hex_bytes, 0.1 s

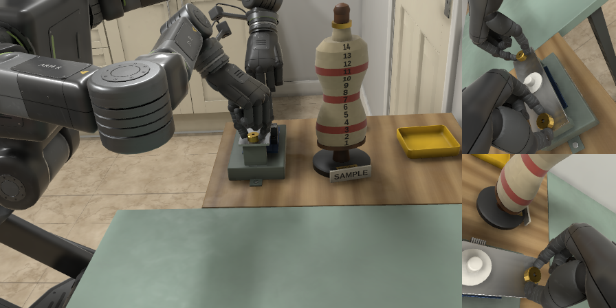R -1 421 841, 0 100 0, 89 0 -45, 10, tips 15 29 124, 15 63 126, 6 43 74, -10 40 66, -22 39 59. L 17 420 997, 0 100 -1, 12 1 99, 10, tips 15 -29 124, 15 -64 125, 6 -43 74, -10 -40 66, -21 -39 60. Base. Camera 518, -5 48 88, 99 10 0

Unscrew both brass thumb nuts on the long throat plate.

800800800800800800FFF8008337F17FE7C87ED800800800800800800800800800800800800800800800FFF8007CE7F180A8297F280080080080080080080C8007FE800800800
